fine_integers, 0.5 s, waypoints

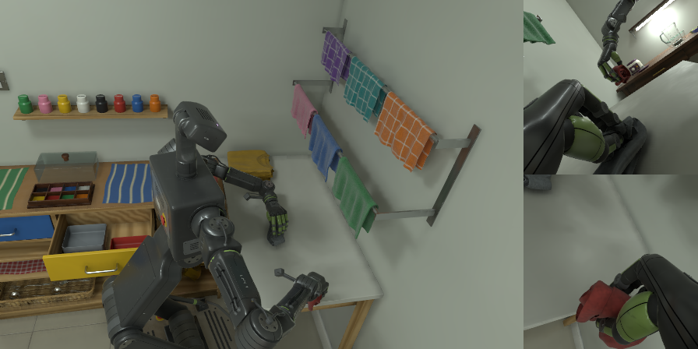R 355 -325 246, 8 4 -100, 84 54 9, 14, tips 14 26 125, 22 54 126, 4 56 126, -13 49 122, -28 50 109. L 406 15 203, -13 -69 -71, 12 70 -70, 1, tips 15 -37 124, 23 -53 127, 3 -53 126, -13 -49 122, -28 -50 110. Base. Camera -252 -944 1383, 40 69 -60, 90 -43 10
35471,-32541,24561,14768,27195,1168,1404,1352,2573,12464,2150,5385,12612,371,5569,12556,-1285,4890,12225,-2779,4962,10922,40609,1534,20349,-2466,-28283,11554,144,1502,-3660,12395,2307,-5307,12653,332,-5300,12647,-1297,-4850,12177,-2769,-5016,10957,0,0,0

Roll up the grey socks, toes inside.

35461,-32550,24586,14774,27190,1169,21,1492,2969,12369,2111,5196,12549,380,5421,12490,-1243,4845,12117,-2759,5046,10921,40619,1618,20486,-2842,-28332,11098,2039,1514,-2895,12454,2073,-6644,12425,427,-6447,12537,-1297,-6416,12174,-2787,-6610,10955,-7,-10,1
